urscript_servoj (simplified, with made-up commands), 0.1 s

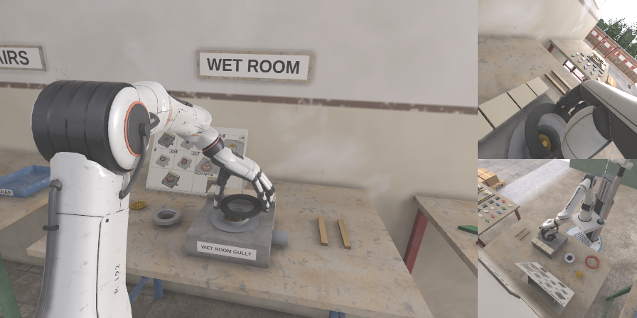R joints -30 12 95 -64 82 69, 612 173 131, 2 -1 -100, 66 -75 2, 125, tips 21 -7 177, 30 141 179, 5 139 178, -18 136 172, -39 137 151. Torso joints 395. Base. Camera 4 -256 548, 76 55 -35, 60 -80 3
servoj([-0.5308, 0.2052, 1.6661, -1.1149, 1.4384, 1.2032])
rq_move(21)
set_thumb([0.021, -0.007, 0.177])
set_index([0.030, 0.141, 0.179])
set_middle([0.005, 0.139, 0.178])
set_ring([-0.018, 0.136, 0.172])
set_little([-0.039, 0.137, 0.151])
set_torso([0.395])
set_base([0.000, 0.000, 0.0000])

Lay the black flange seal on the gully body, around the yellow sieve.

servoj([-0.5613, 0.2033, 1.6886, -1.1077, 1.4456, 1.2287])
rq_move(49)
set_thumb([0.021, -0.002, 0.178])
set_index([0.030, 0.140, 0.179])
set_middle([0.005, 0.135, 0.179])
